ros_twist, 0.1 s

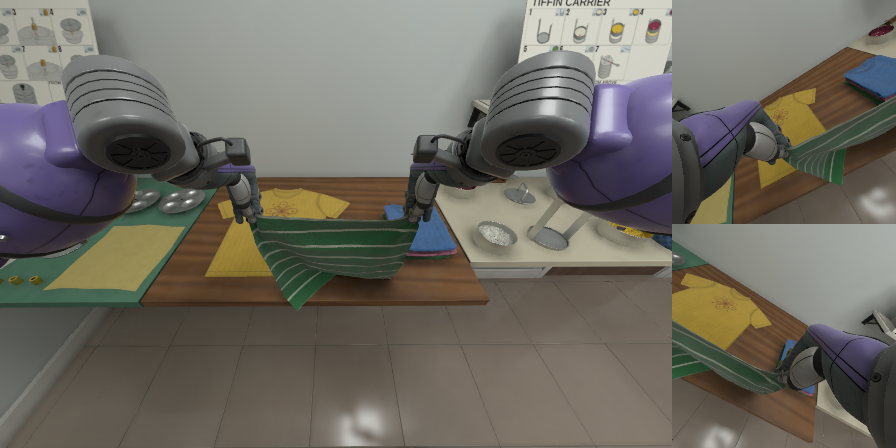R 468 -133 1078, -2 9 -100, 100 1 -2, 0, tips 14 45 123, 22 50 126, 4 48 125, -13 47 121. L 466 144 1075, -2 -9 -100, -100 -1 2, 0, tips 11 -47 123, 22 -49 125, 2 -53 127, -13 -47 122. Base. Head 0 42. Camera 166 0 1332, 74 0 -67, 0 -100 0

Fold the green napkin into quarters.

right_twist: {linear: {x: -0.084, y: -0.017, z: 0.121}, angular: {x: 0.01, y: 0.29, z: 0.02}}
right_gripper: {position: 0.000}
right_thumb: {thumb_x: 0.000, thumb_y: 0.000, thumb_z: 0.000}
right_index: {index_x: 0.000, index_y: 0.000, index_z: 0.000}
right_middle: {middle_x: 0.000, middle_y: 0.000, middle_z: 0.000}
right_ring: {ring_x: 0.000, ring_y: 0.000, ring_z: 0.000}
left_twist: {linear: {x: -0.088, y: -0.020, z: 0.117}, angular: {x: 0.00, y: 0.30, z: -0.01}}
left_gripper: {position: 0.000}
left_thumb: {thumb_x: 0.000, thumb_y: 0.000, thumb_z: 0.000}
left_index: {index_x: 0.000, index_y: 0.000, index_z: 0.000}
left_middle: {middle_x: 0.000, middle_y: 0.000, middle_z: 0.000}
left_ring: {ring_x: 0.000, ring_y: 0.000, ring_z: 0.000}
cmd_vel: {linear: {x: 0.000, y: 0.000}, angular: {z: 0.00}}
head: {pan: 0.00, tilt: 0.00}
